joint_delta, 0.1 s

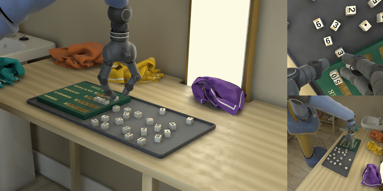R joints -36 129 23 119 -57 17 19, 635 -454 70, 0 1 -100, -56 83 1, 23, tips 0 -23 176, 15 22 178, -15 21 178. Torso joints 577. Base. Camera -769 -947 629, 90 26 -36, 29 -96 2

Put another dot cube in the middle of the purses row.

R534454463477467496483501t500500500i500500500m500500500 T501 B500500500
